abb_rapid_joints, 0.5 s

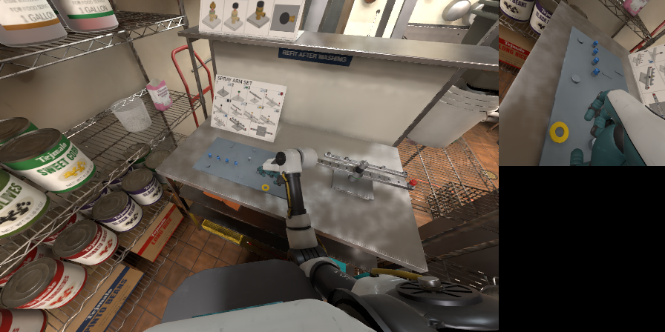R joints 18 0 105 24 -93 -36, 491 -155 928, 0 0 -100, 72 69 0, 28, tips 16 17 108, 16 76 109, 6 43 74, -10 40 65, -22 39 59. Torso joints 425. Base. Camera 71 -12 1525, 65 -8 -76, -13 -99 0
MoveAbsJ [17.7,-0.3,104.6,24.3,-93.3,-36.1], vmax, fine, tool0;
g_MoveTo 27.5;
Set_thumb [15.5,17.1,107.9];
Set_index [15.9,76.3,108.9];
Set_middle [6.0,43.1,74.0];
Set_ring [-9.9,39.9,65.5];
Set_little [-21.6,38.6,59.1];
Set_torso [424.5];
Set_base [0.0,0.0,0.0];

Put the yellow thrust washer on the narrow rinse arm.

MoveAbsJ [17.8,-1.1,103.9,23.9,-93.2,-37.3], vmax, fine, tool0;
Set_thumb [15.5,17.1,106.9];
Set_index [15.9,76.3,107.9];
Set_middle [6.0,44.1,74.0];
Set_ring [-9.9,39.9,66.5];
Set_little [-21.6,38.6,60.1];
